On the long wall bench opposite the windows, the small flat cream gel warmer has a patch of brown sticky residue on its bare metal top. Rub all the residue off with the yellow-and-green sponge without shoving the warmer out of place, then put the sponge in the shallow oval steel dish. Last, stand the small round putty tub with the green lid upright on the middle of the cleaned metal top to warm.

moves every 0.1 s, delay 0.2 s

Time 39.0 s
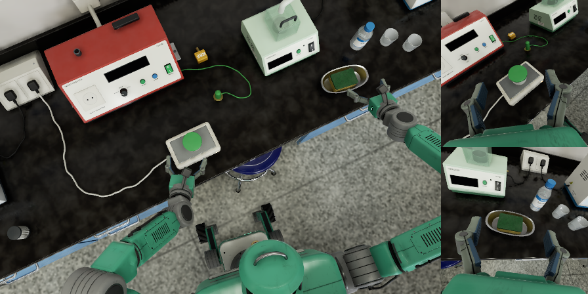C579 R630807365474556579595500531105e679735256 L478795296505555584600500494100e443699209

done
